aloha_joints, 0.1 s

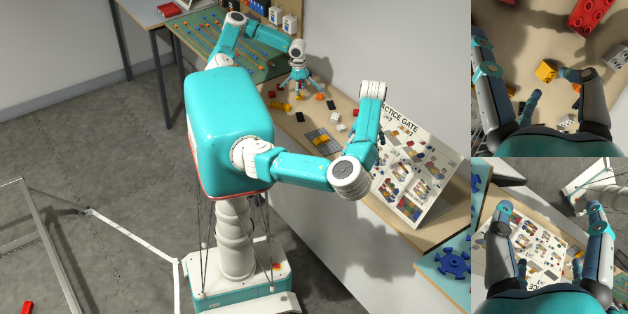R joints 94 78 -59 112 -65 106 141, 383 -292 315, -1 0 -100, -15 99 0, 126, tips 0 -73 123, 72 0 123, 0 72 123, -72 0 123. L joints 61 86 -74 103 -88 64 84, 440 436 45, 9 -7 -99, 60 80 0, 43, tips 0 28 123, 96 0 109, 0 -28 123, -96 0 108. Torso joints 406. Base. Camera -237 -1363 1375, 14 73 -67, 97 -24 -5
[1.067, 1.500, -1.292, 1.803, -1.534, 1.121, 1.469, 0.34, 0.000, 0.028, 0.123, 0.096, 0.000, 0.109, 0.000, -0.028, 0.123, -0.096, 0.000, 0.108, 1.648, 1.363, -1.025, 1.958, -1.130, 1.843, 2.469, 1.00, 0.000, -0.073, 0.123, 0.072, 0.000, 0.123, 0.000, 0.072, 0.123, -0.072, 0.000, 0.123, 0.406, 0.000, 0.000, 0.000]

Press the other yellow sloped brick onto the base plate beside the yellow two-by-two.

[1.068, 1.499, -1.292, 1.804, -1.535, 1.121, 1.468, 0.34, 0.000, 0.028, 0.123, 0.095, 0.000, 0.109, 0.000, -0.028, 0.123, -0.096, 0.000, 0.109, 1.648, 1.363, -1.025, 1.958, -1.130, 1.843, 2.469, 1.00, 0.000, -0.073, 0.123, 0.072, 0.000, 0.123, 0.000, 0.072, 0.123, -0.072, 0.000, 0.123, 0.406, 0.000, 0.000, 0.000]
